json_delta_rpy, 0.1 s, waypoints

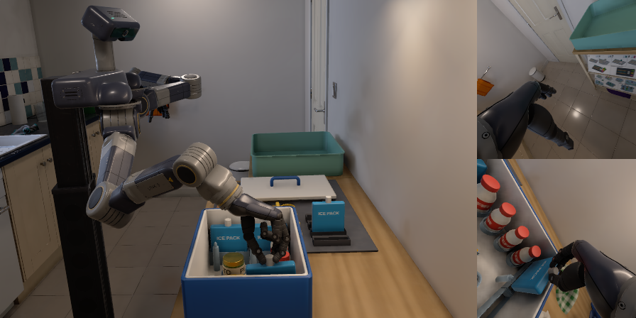R 400 -698 196, 10 -31 -95, 99 8 8, 9, tips 15 34 125, 24 58 125, 6 58 126, -10 43 56, -22 41 51. L 162 627 273, 0 0 -100, -71 -71 0, 96, tips 15 12 123, 21 -106 124, 4 -106 125, -13 -107 122, -28 -104 102. Base. Camera 236 -1447 612, 14 95 -27, 99 -16 -4

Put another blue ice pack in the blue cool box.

{"right": {"position": {"x": -0.2, "y": 0.1, "z": 0.7}, "grip": 0.00, "thumb": {"thumb_x": 1.7, "thumb_y": 19.0, "thumb_z": -6.2}, "index": {"index_x": -2.0, "index_y": -9.1, "index_z": -3.5}, "middle": {"middle_x": 0.0, "middle_y": -10.2, "middle_z": -4.6}, "ring": {"ring_x": -0.1, "ring_y": 0.3, "ring_z": -0.4}, "little": {"little_x": 0.8, "little_y": -1.0, "little_z": 0.8}}, "left": {"position": {"x": -0.2, "y": 0.6, "z": -0.3}, "rotation": {"roll": 0.2, "pitch": 0.0, "yaw": -0.4}}, "base": {"forward": -0.1, "left": -0.7, "turn_left": 0.0}}
